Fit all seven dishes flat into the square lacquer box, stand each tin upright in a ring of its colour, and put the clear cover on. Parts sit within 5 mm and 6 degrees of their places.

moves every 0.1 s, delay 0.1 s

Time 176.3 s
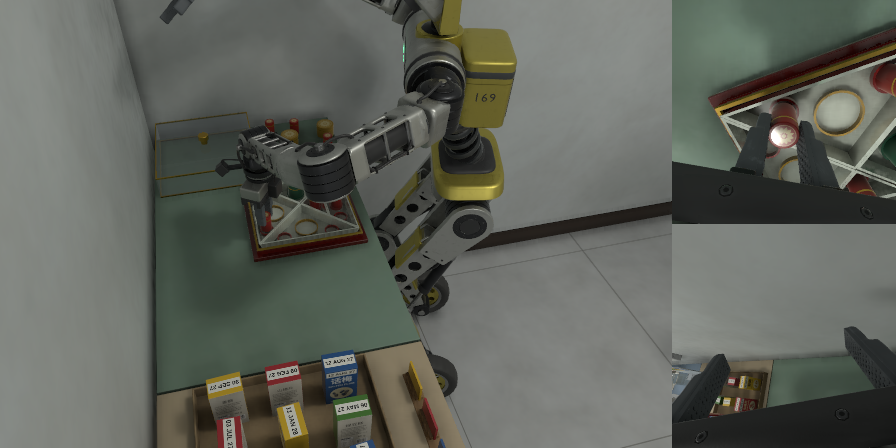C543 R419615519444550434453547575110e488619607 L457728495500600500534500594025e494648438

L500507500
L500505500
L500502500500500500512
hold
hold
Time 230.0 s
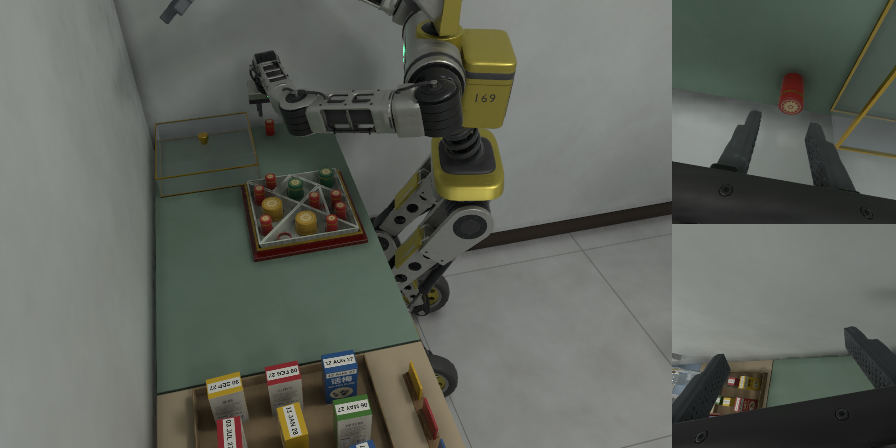C543 R418615519444550434453547575110e488620606 L451724605493591542401500483043e480667515

L499505500
hold
hold
hold
L498507499
L497514499
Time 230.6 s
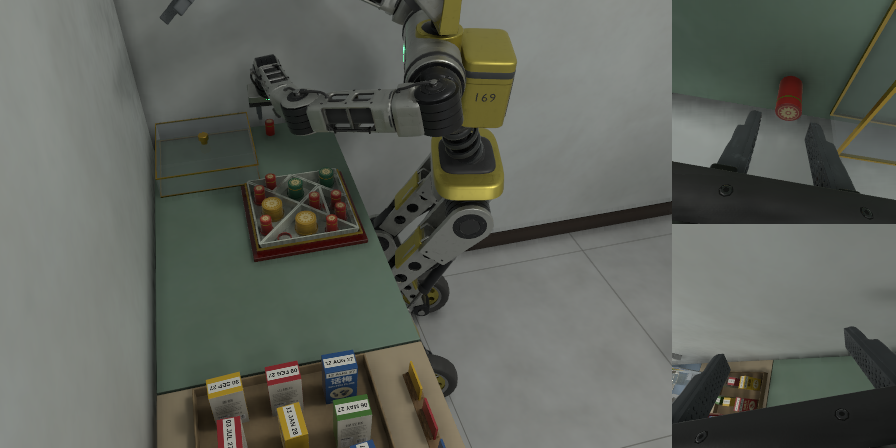C543 R418615519444550434453547575110e488619607 L450726606492591541402500483043e481667516

L498517499
L499515499
L500509500
L501505500
L500502500
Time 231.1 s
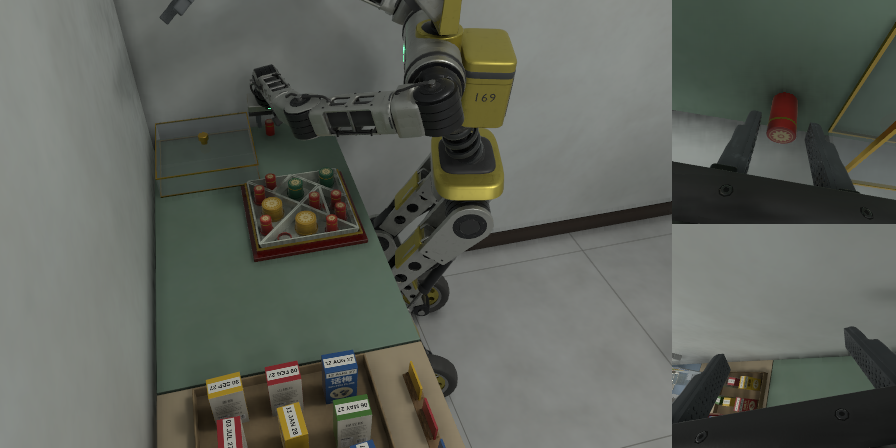C543 R418615519444550434453547575110e488619607 L449733605492591541402500483043e483671518

hold
hold
L500499500500499499460
L500500500500500500460
L500500500500500500465
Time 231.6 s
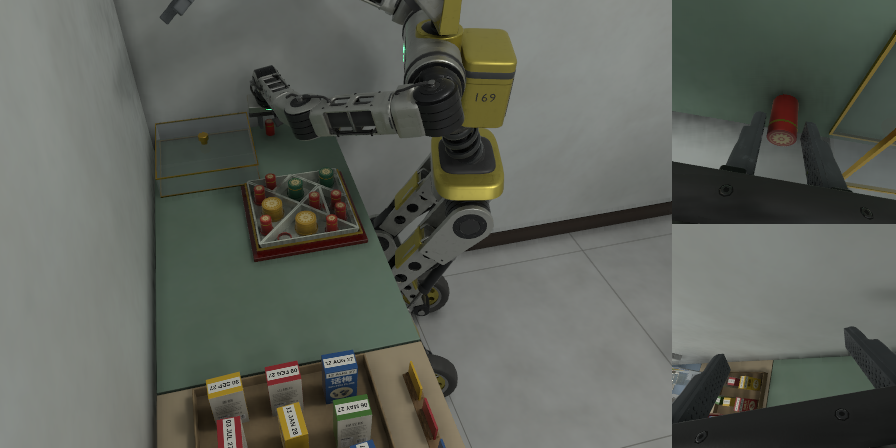C543 R418615519444550434453547575110e488619607 L449733605493591541402500482026e483671518

hold
hold
hold
L500493500
L500485499
L501473493
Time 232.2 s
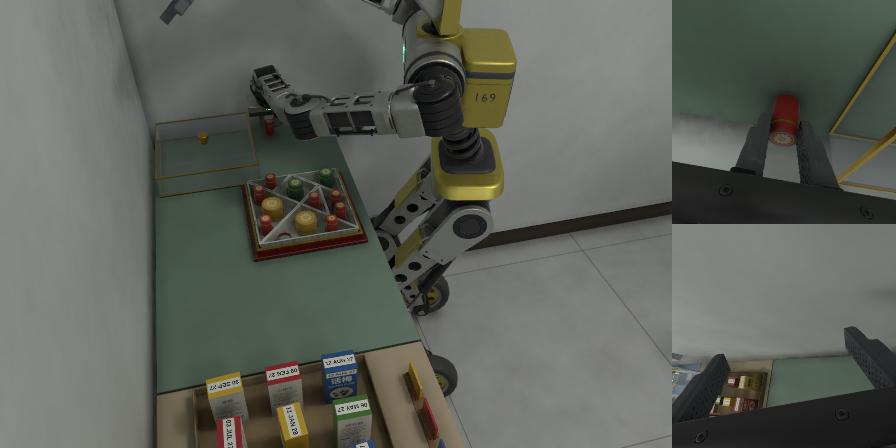C543 R418615519444550434453547575110e488619607 L450732605493591541402500482025e483671518

L502466485500501500500
L504467473500502500500e485481465
L506473462500503499500
L508483454500503499500
L508492450500504499500
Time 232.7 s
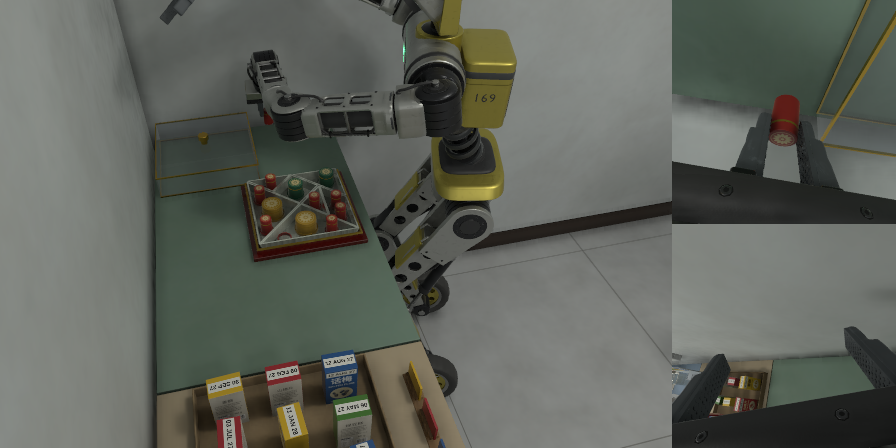C543 R418615519444550434453547575110e488620606 L451717594493591542401500485025e476663502

L509498449500504500500
L509501449500503499500
L509502449500503499500e508497450
L508501448500504499500e512497451
L508501448499504500500e516499452
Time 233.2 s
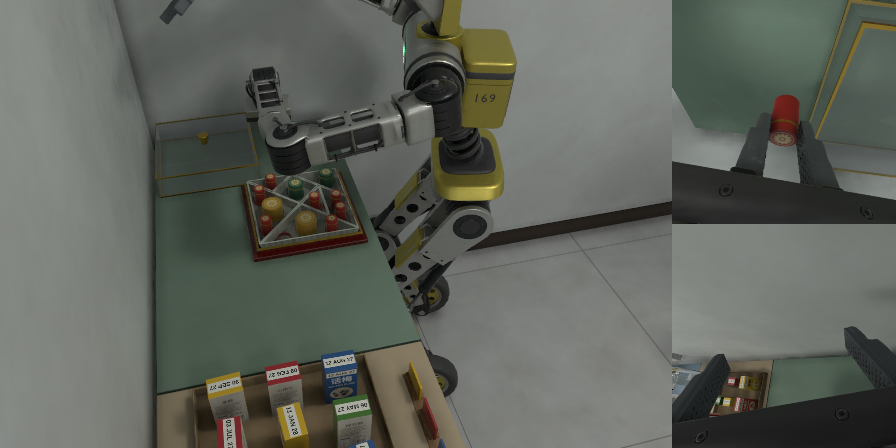C543 R418615519444550434453547575110e488620606 L456714566496590543400500490025e477662473

L509501449499504500500e519499454
L509501449500504499500e522499457
L508501449500503499500e526497457
L508501449500503500500e528494460
L508501449500504500500e531495462
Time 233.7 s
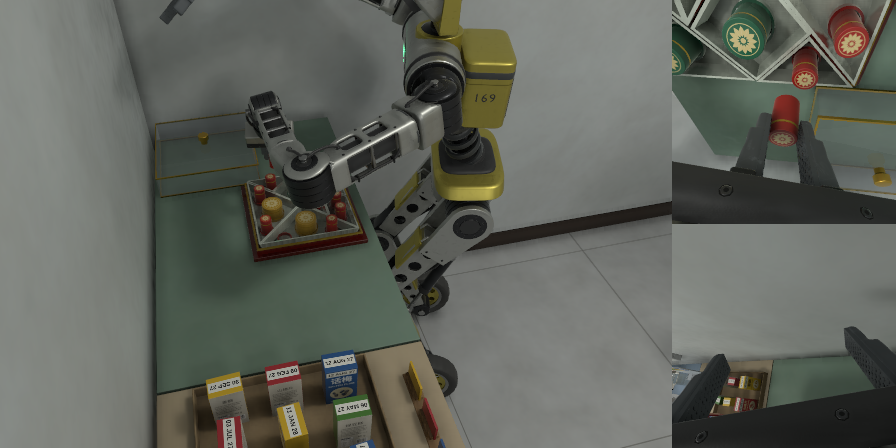C543 R418615519444550434453547575110e488620607 L460714538499590543400500497025e488661448

L508500449500504499500
L508500450499503499500
L509501450499503500500
L508503450500503500500
L508507451500503500500
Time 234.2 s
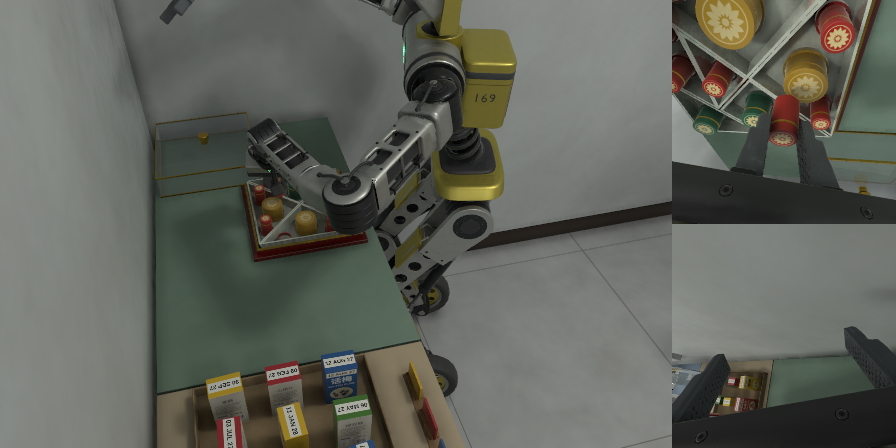C543 R418615519444550434453547575110e488620606 L464715509501591542400500504025e507658429

L507512455500503500500
L505519468
L503523481499501499500
L501520492
L500514497
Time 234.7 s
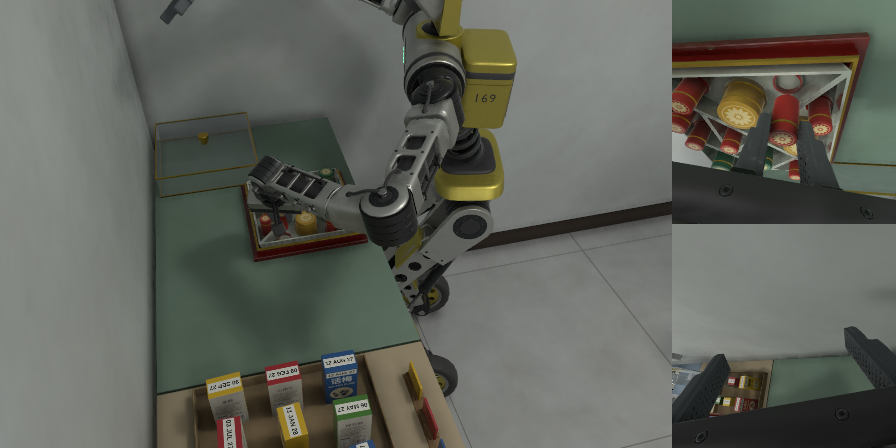C543 R418615519444550434453547575110e488620606 L468723489504591542400500508025e520657421

L500507500500500501500
hold
hold
L501500500
L502501500499500499500
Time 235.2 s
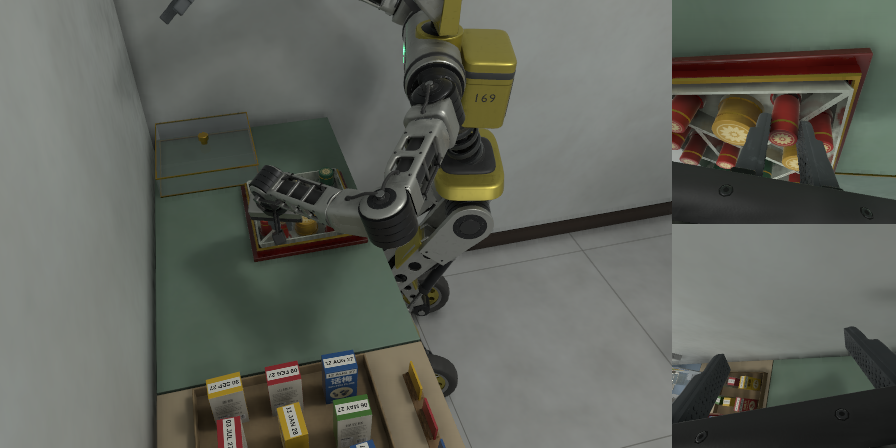C543 R418615519444550434453547575110e488620606 L468726489503591542400500508025e520658422

L501503500
L500504501
L500506501
L500507500
hold
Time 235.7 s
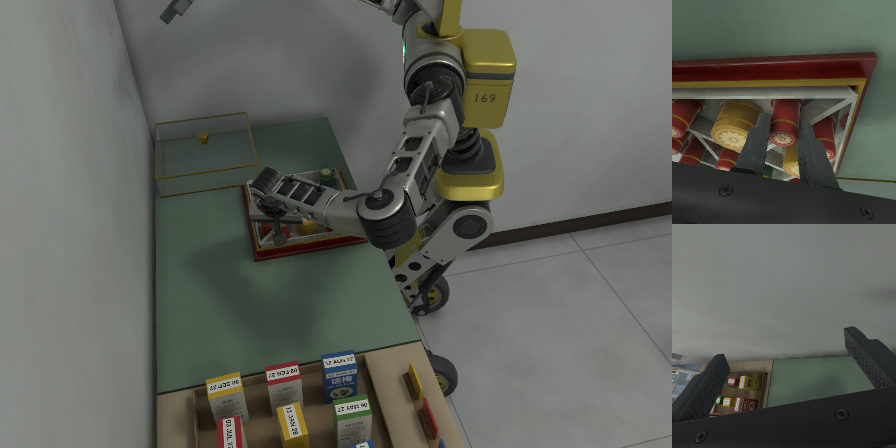C543 R418615519444550434453547575110e488620606 L468729489504591541400501508025e519659422

L500502500500500500513
hold
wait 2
L500499500
L499493500
L498485503
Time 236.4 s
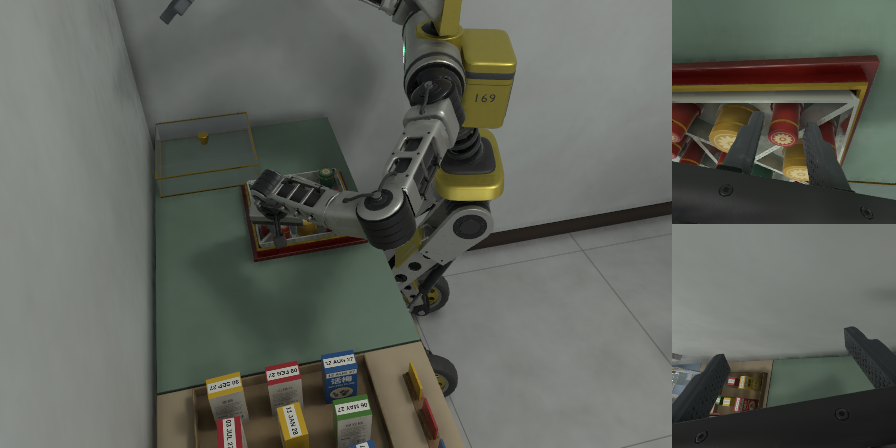C543 R418615519444550434453547575110e488620606 L468729489504591541400501508038e519659422

L492476512500497500500e493493502
L485471521500494500509
L477476532500491500500
L472485540500489500500
L469492543500489500500
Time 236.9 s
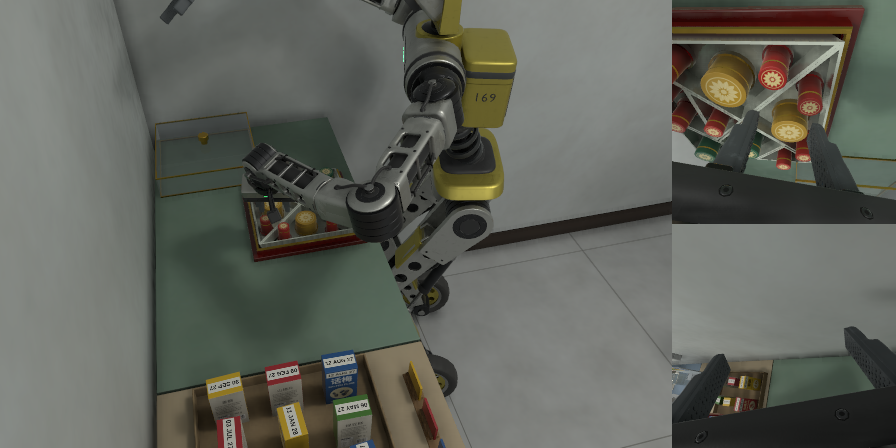C543 R419615519444550434453547575110e488619607 L462718498501591541400501500047e513657425

L468497543501488500500
L468499544501488501500e464503532
L468499544500488501500e466500534
L468499543500488501500e468502538
L468499543500488501500e471502540
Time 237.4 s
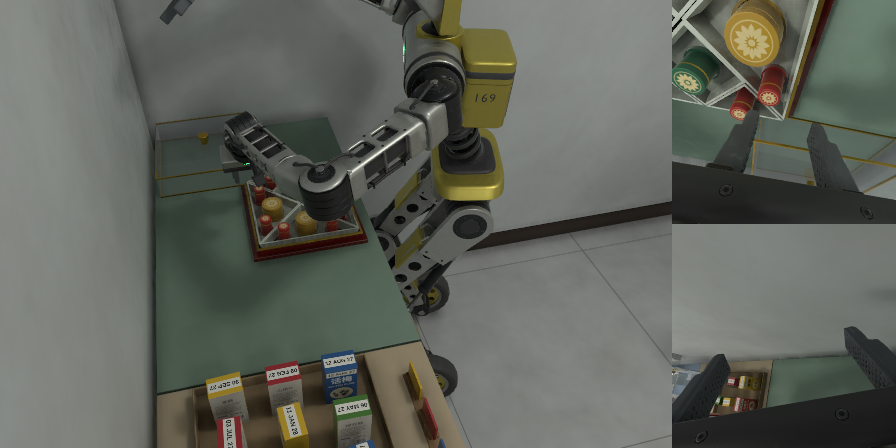C543 R418615519444550434453547575110e488620606 L444715522491591541403501477047e492660442

L468499543500488501500e474501542
L468500543500488500500e477500545
L469500543500488500500
L468499543500488501500
L468499543501488501500
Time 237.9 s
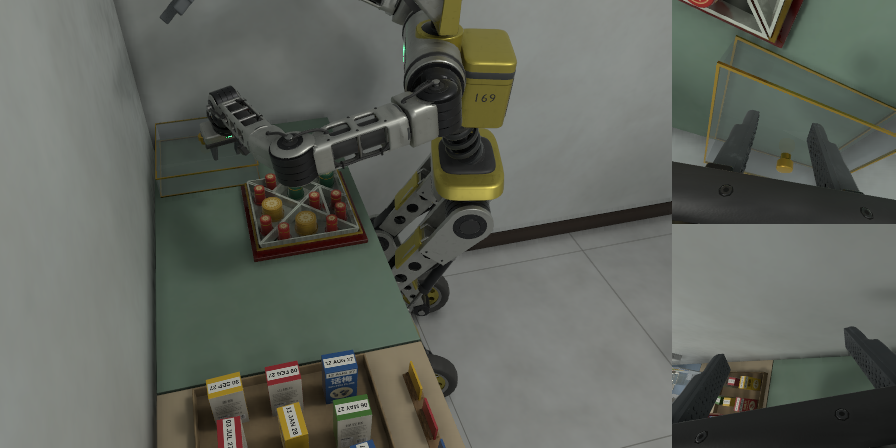C543 R418615519444550434453547575110e488619606 L427715546483591537410501456047e478660467

L469499542501488501500
L472499538500489501500
L476499531500491501500
L483500521500494501500
L489501512500496501500
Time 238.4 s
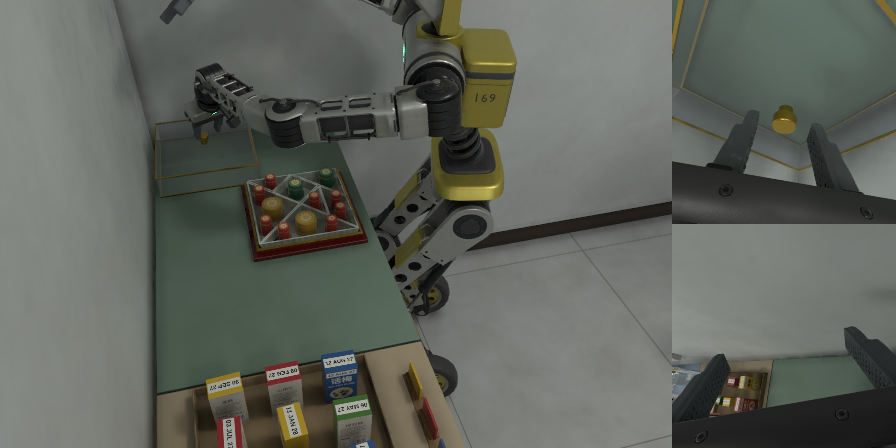C543 R418615519444550434453547575110e488620606 L412714568475591534421501438047e475660497

L494500505
L498500501
hold
hold
hold
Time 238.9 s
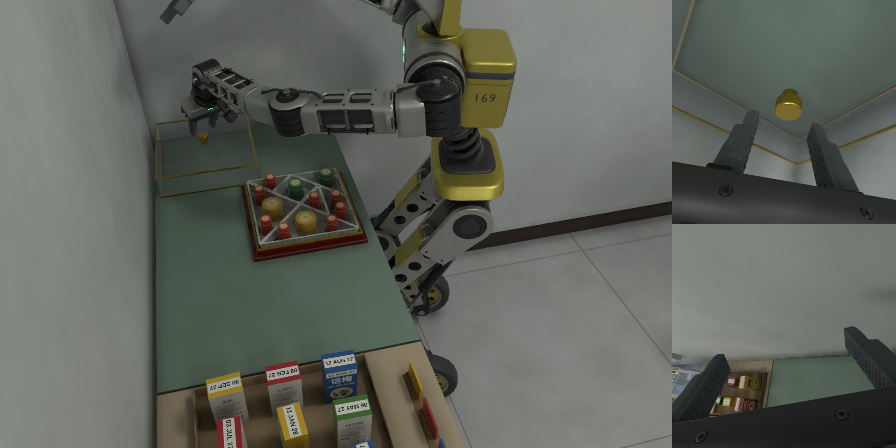C543 R418615519444550434453547575110e488620606 L409714572473591533423501436047e476660504

L499508499
L499516498499500500500
L499517499
L500514500
L501510501
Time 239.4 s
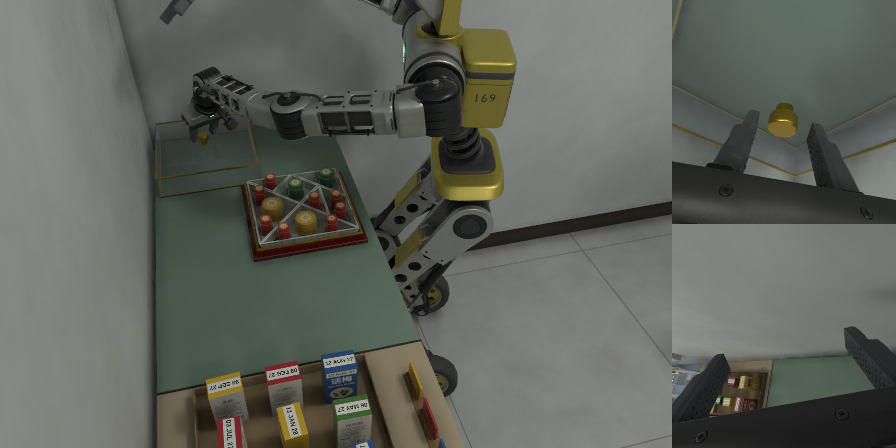C543 R418615519444550434453547575110e488620606 L408720571473591532424500436047e476662505

L500505500
hold
hold
L500500500500500501460
L500500500500500501460
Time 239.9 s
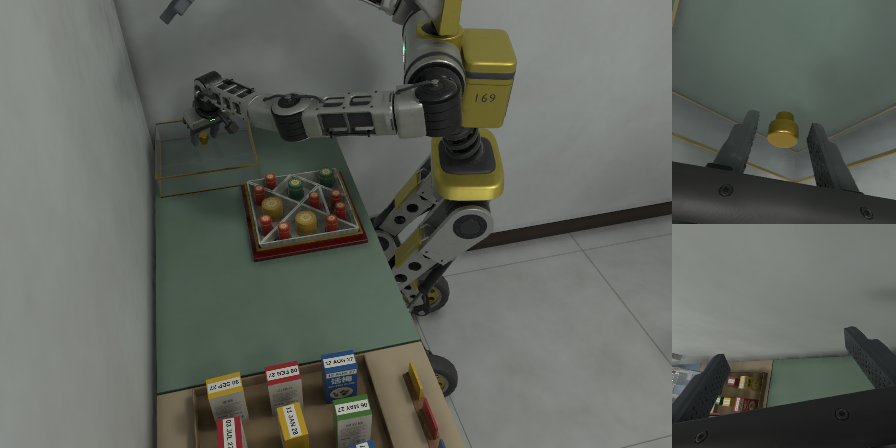C543 R418615519444550434453547575110e488620606 L409722571473591532423500436046e477664505

L500500500500500500460
L500500500500500499490
L500500500500500499490
L500500500500500500490
hold
hold
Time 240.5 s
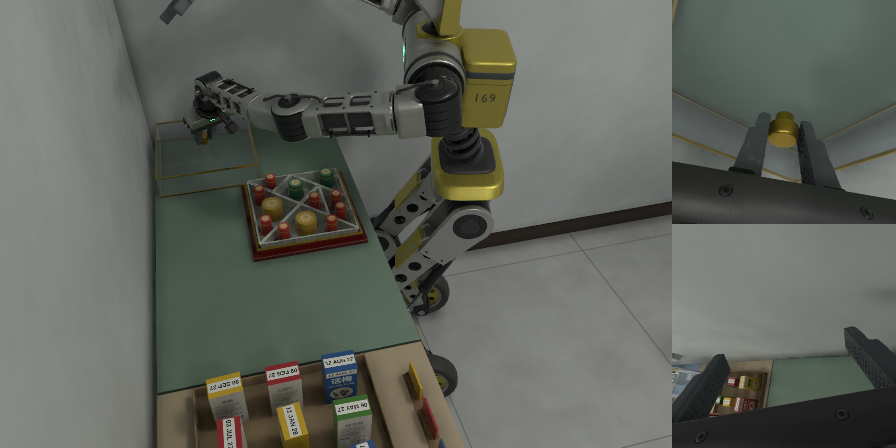C543 R418615519444550434453547575110e488620606 L409722571473591532423499436027e477664506

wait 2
L500492500
L501482499
L504466497e494481483
L510455493e493475473
L518455484501500500500e494478460
L527463477e497481451
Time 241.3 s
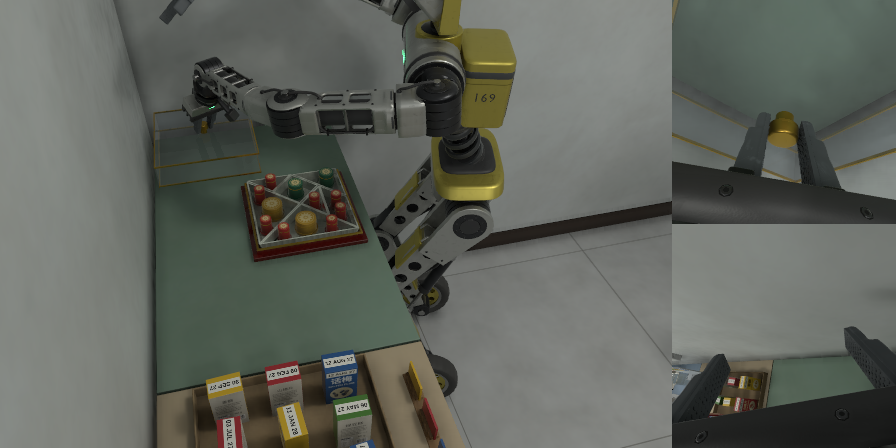C543 R418615519444550434453547575110e488620607 L411710569473591531424499436027e475657499

L535476471
L541487467
L543493465
L543497465
L543499465
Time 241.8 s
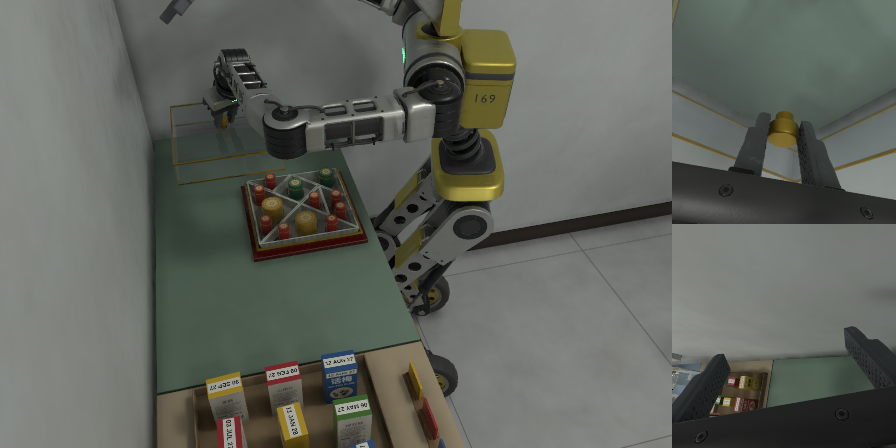C543 R418615519444550434453547575110e488620606 L430699553472591532424499435027e476651470

L543499465e519497458
L543498465e523496457
L543498465e526499459
L543500465e529499460
L543502465e532500464
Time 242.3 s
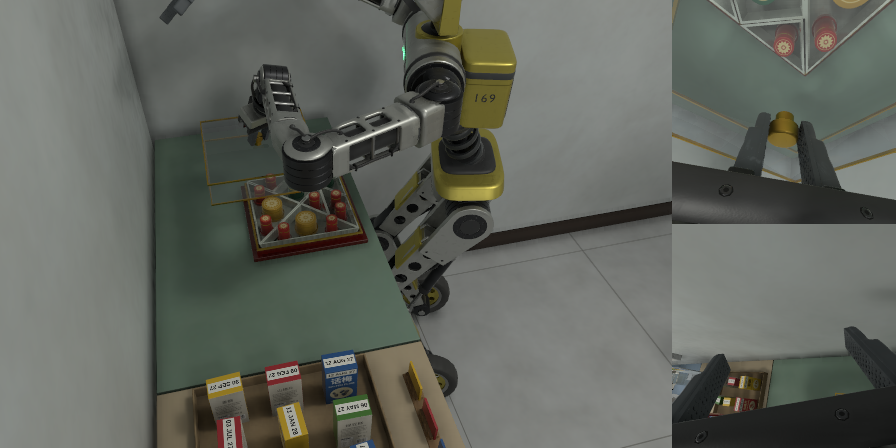C543 R418615519444550434453547575110e488620606 L453699534472591532424500436027e488651446

L542508466e535503466
L539516468e537506469
L529525476e530509478
L519528485e520510488
L510524492e511509494
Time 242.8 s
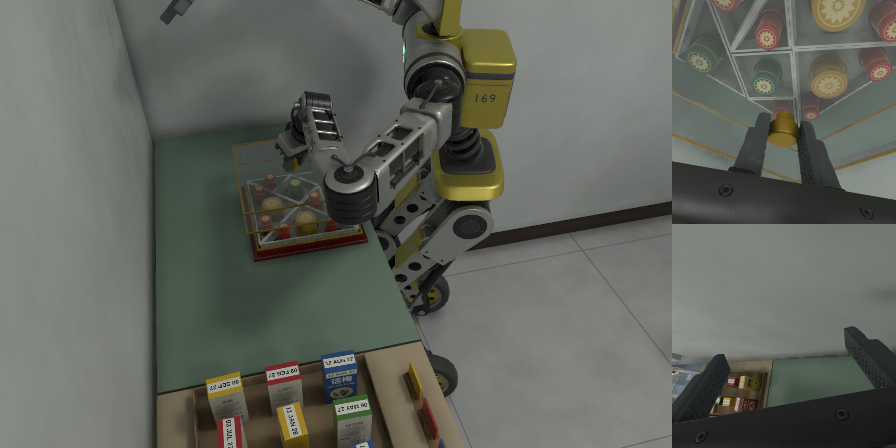C543 R418615518444550434453547575110e488620606 L474706517472590532424500436027e506653429

L504515497e504505498
L501506499
hold
hold
hold
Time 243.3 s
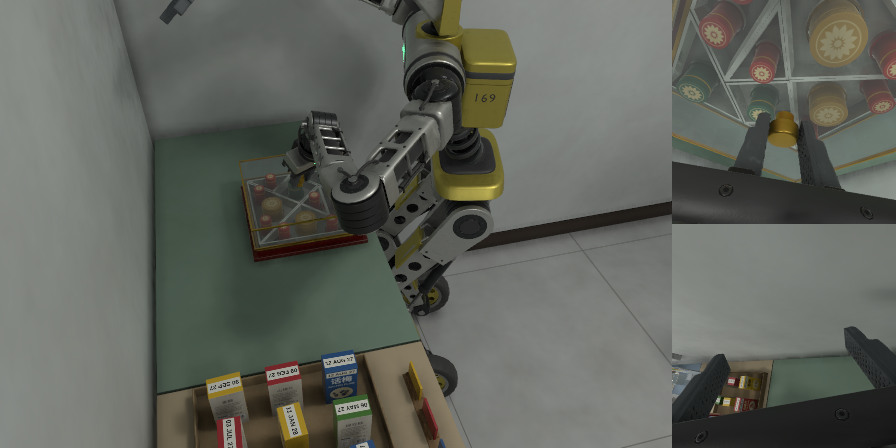C543 R418615519444550434453547575110e488620606 L476714514473591532423500436027e509656427

L500499501
L500500501501499501500
L501503500
L501504500
L500506500
L500508500
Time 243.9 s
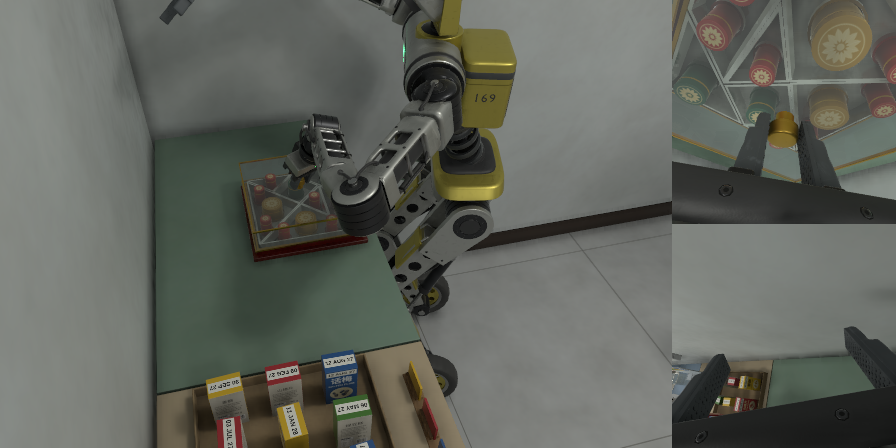C543 R418615519444550434453547575110e488620606 L476716515472590532424500435027e509657427

L501507500
L500505500
L500503500
hold
L501500500
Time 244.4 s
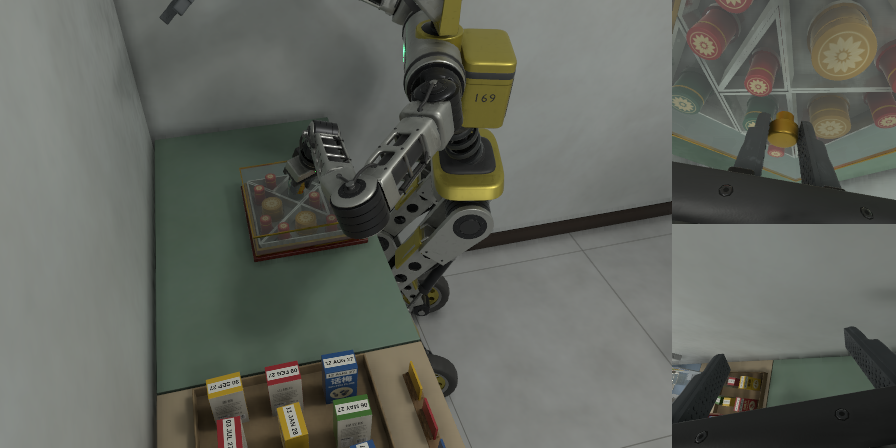C543 R418615519444550434453547575110e488620606 L476719515472590532424500435027e509658428

hold
hold
L500501500500500500511
hold
hold
hold
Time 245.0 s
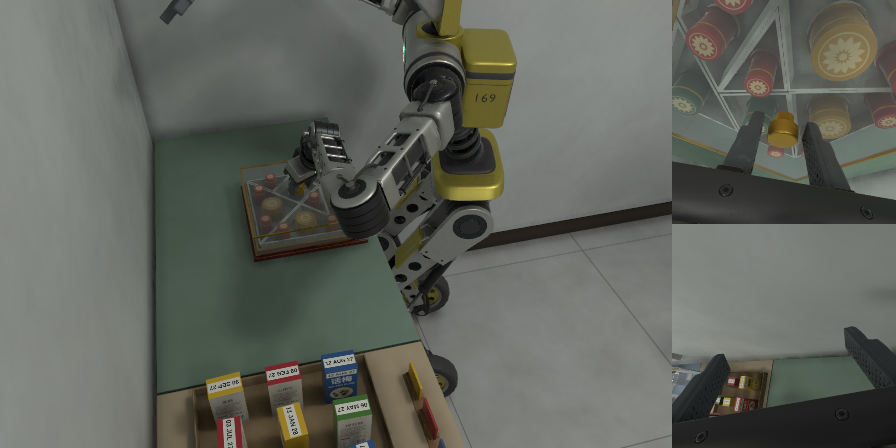C543 R418615519444550434453547575110e488620606 L476719515471590532424499435038e509659428

L500499500500500499500
L500493500500500498500
L499485501499500498500
L498473502498500495500
L497462503497500493500
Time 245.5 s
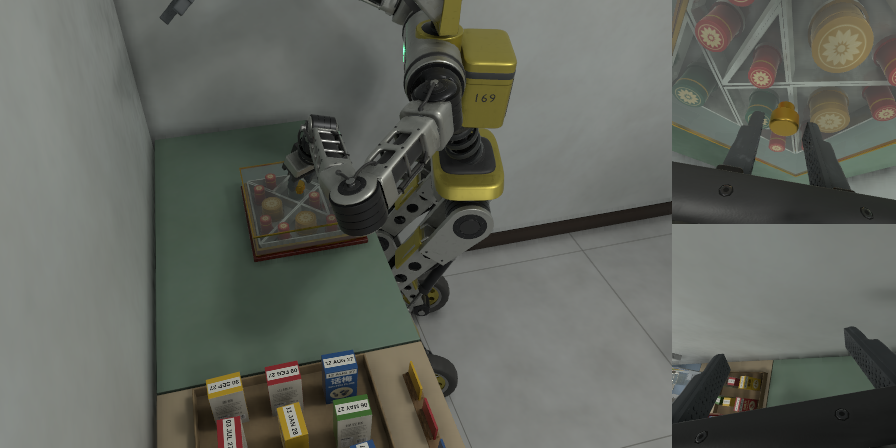C543 R418615519444550434453547575110e488620606 L476715515474591531424501435038e508657428

L496455503497500492500
L497453503497500491500
L498457502497500492500e487478511
L498464502497500493500e489480509
L498476502498500495500
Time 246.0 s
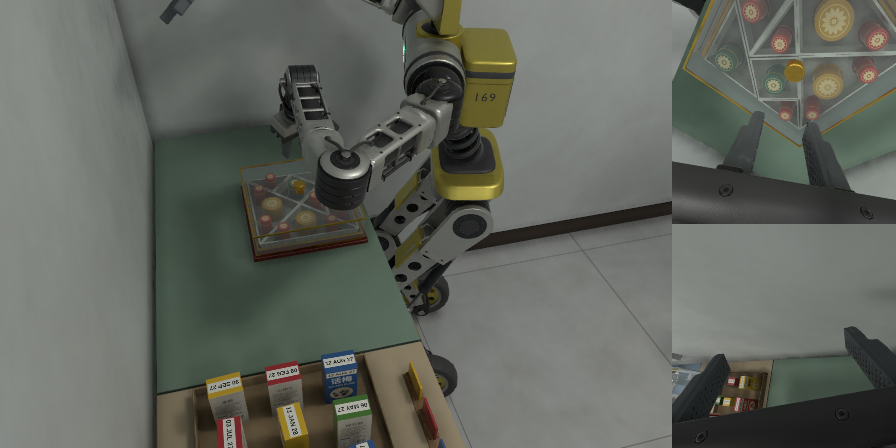C543 R418615519444550434453547575110e488619607 L475691516488596526425509435038e501647432

L499486502
L500493501500500499500
L500498500
hold
hold
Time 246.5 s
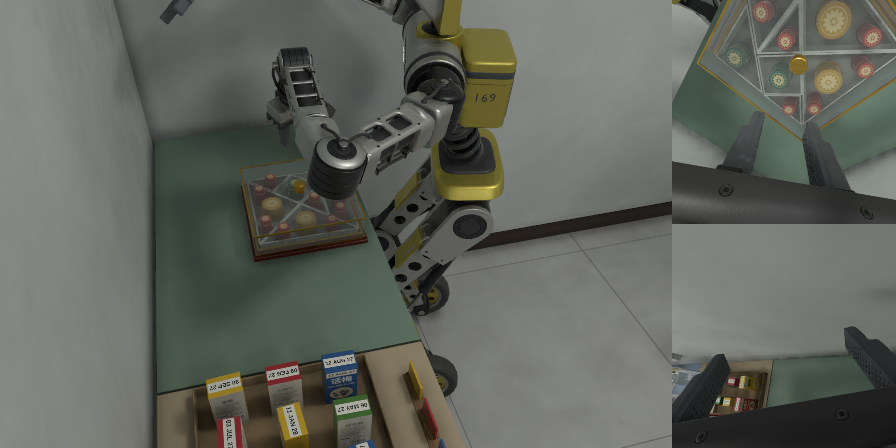C543 R418615519444550434453547575110e488620607 L474685517492597525425511434038e499643435

hold
hold
hold
hold
hold
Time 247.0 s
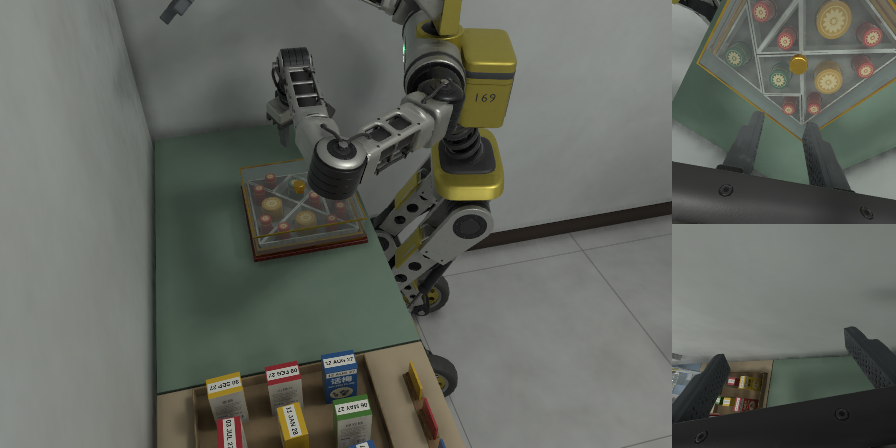C543 R418615519444550434453547575110e488620607 L474685517492596525425511434038e499643435

hold
